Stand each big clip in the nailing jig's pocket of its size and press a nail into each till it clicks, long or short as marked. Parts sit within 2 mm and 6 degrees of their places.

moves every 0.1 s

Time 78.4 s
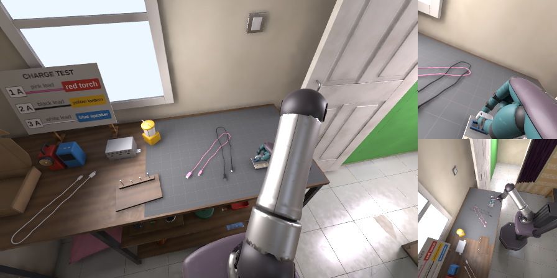C546 R563685395463590525488469594000t515536624i516556626m507544566r490542559l478541554e556569340

hold
hold
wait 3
R499500499
R498500499
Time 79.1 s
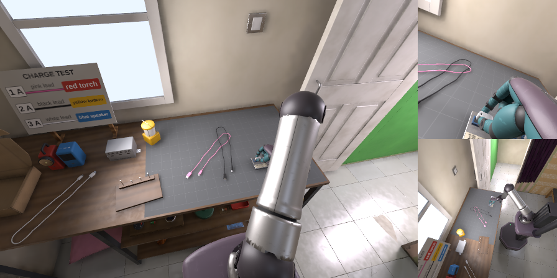C546 R563687395464590526488468594000t515536624i516556626m507544566r490542559l478541554e557570341

hold
R499499499
hold
hold
R501499498500501500500
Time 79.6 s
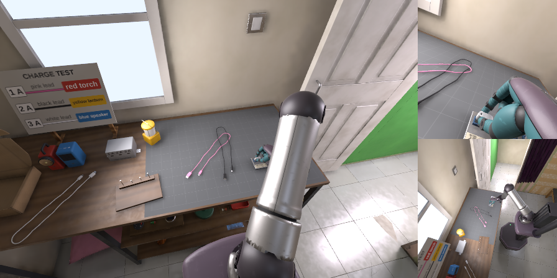C546 R563687395464590526488468594000t515536624i516556626m507544566r490542559l478541554e557570342

R501498498500502500500
R501499498
R500501499
R500503500
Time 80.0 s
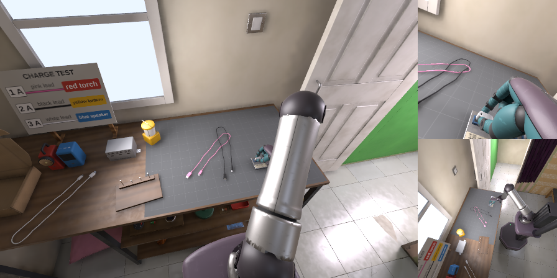C546 R563687395464590526490469594000t515536624i516556626m507544566r490542559l478541554e557570341

R500503500
R500502499
R500501499
R501501498
